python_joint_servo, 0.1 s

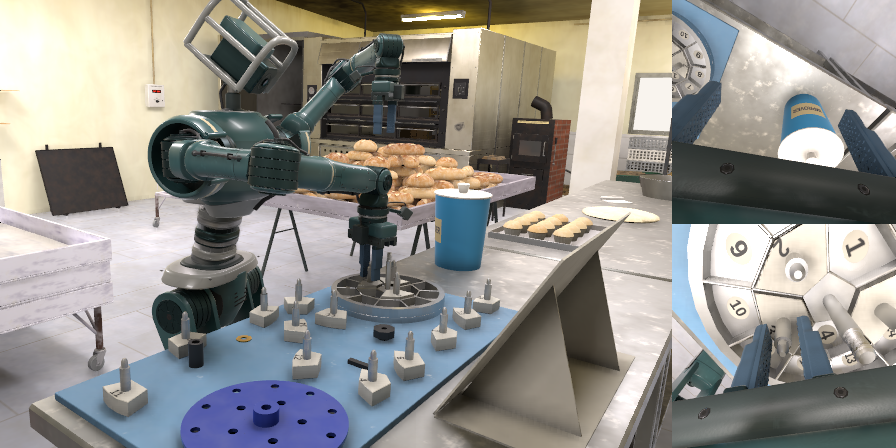R joints 93 28 -100 104 -89 81 15, 426 -75 68, 0 1 -100, 86 -50 -1, 25. L joints 155 45 -121 104 135 -100 51, 356 217 375, 0 0 -100, 0 100 0, 110. Torso joints 478. Base. Camera 781 -1221 436, -35 91 -21, 93 37 3
right.servo_j([1.617, 0.494, -1.742, 1.814, -1.562, 1.411, 0.270])
right.gripper.move(0.025)
left.servo_j([2.700, 0.782, -2.105, 1.812, 2.364, -1.739, 0.884])
left.gripper.move(0.110)
torso.move(0.478)
base.move(0.000, 0.000, 0.000)

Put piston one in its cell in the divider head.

right.servo_j([1.671, 0.501, -1.698, 1.822, -1.500, 1.468, 0.267])
right.gripper.move(0.026)
